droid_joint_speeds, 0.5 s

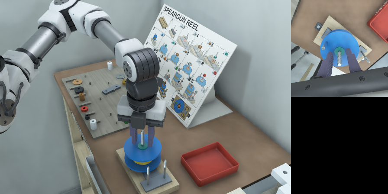R joints -34 106 80 131 72 87 45, 535 -196 966, 1 1 -100, 62 -79 0, 32. Torso joints 614. Base. Camera 191 -638 1503, 51 64 -58, 78 -62 0

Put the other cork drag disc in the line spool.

[-0.36, 0.03, -0.31, 0.03, -0.22, 0.18, 0.10, 0.57, 0.000, 0.000, 0.000, 0.000]
